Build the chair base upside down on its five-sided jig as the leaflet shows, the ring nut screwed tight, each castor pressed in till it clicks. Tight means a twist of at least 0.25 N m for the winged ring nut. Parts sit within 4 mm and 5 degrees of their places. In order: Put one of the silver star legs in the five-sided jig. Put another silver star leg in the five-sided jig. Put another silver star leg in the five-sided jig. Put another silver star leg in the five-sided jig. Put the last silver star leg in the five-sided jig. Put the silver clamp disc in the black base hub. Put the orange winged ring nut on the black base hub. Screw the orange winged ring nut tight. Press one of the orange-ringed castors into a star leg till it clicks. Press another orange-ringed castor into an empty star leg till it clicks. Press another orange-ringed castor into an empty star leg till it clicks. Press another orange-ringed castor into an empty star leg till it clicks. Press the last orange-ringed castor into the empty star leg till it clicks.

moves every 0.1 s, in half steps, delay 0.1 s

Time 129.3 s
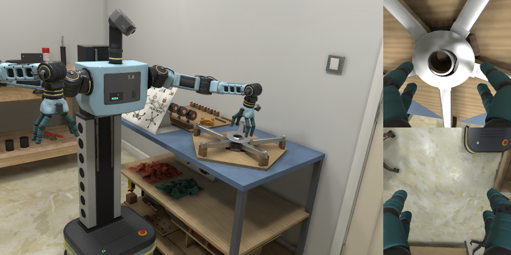C518 R391604519500600500572500569112t519434631i519566631m481566631r481434631e323561552 L576630656488598515562519424093t518554632i519445632m481445632r481555632e526585698

L519516449489376483500t500490499i500510499m500510499r500490499
L519516449492376481500t500491499i500508499m500508499r500492499
L519518449496376482500t500489500i500510500m500510500r500490500
L516518453497386484500t500488500i500512500m500511500r500489500
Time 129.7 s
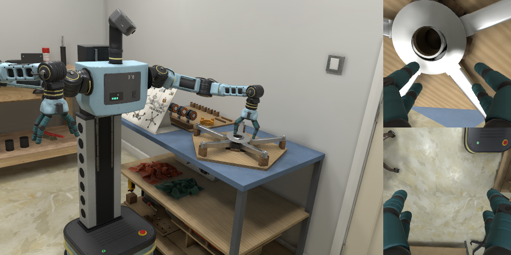C518 R391604519500600500572500569112t519434631i519566631m481566631r481434631e323561552 L580633647491600503597509479077t518546631i519453631m481453631r481547631e526587695

L514520457499398486500t500488500i500512500m500511500r500489500
L511526471501426488500t500488500i500511500m500511500r500489500
L506530482501452492500t500495500i500510500m500510500r500489500
L501536494t500495500i500505500m500505500r500495500
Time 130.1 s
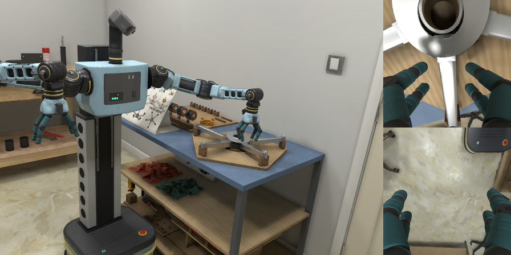C518 R391604519500600500572500569112t519434631i519566631m481566631r481434631e323561552 L582637641499600500595501531051t518532631i519465631m481465632r481535631e526590692

L498538500i500504500m500505500r500495500
L498534504t500492499i500510498m500511498r500490498
L497526506t500499500i500502500m500502500r500498500
L495518510
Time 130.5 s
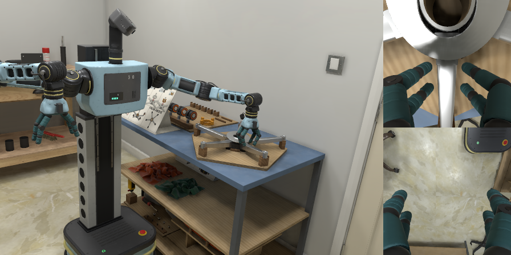C518 R391604519500600500572500569112t519434631i519566631m481566631r481434631e323561552 L583643640500600500593500537038t518527631i519473631m481473631r481527631e526592692

L493508511m500497500
L495502512i500498500m500498500
L495500512
L495500512
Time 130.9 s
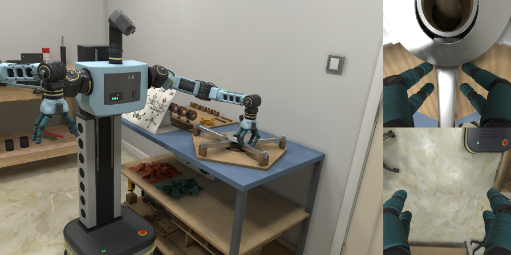C518 R390604519500600500572500569112t519434631i519566631m481566631r481434631e323561552 L582644642500600500593500537041t518529631i519471631m481471631r481529631e525592693

L495500510
L495498506
L498496502
L500490496
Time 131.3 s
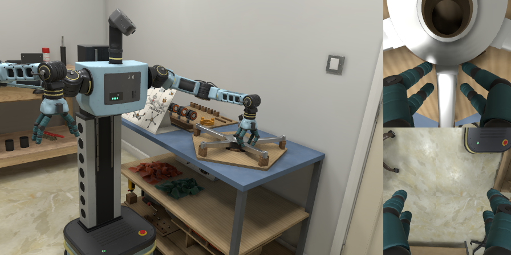C518 R391604519500600500572500569112t519434631i519566631m481566631r481434631e323561552 L581645643500600500593500537042t518529631i519471631m481471631r481529631e525592695

L503482492
L503466492
L501454492
L500452496
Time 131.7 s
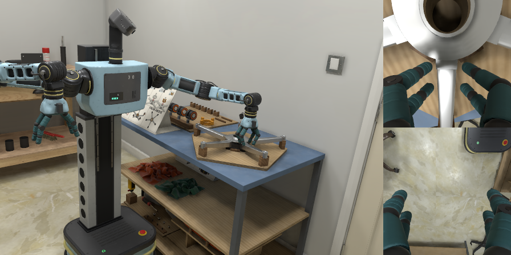C518 R391604519500600500572500569112t519434631i519566631m481566631r481434631e323561552 L582641642500600500593500537042t518529631i519471631m481471631r481529631e526591694

L498460498
L498474500
hold
hold
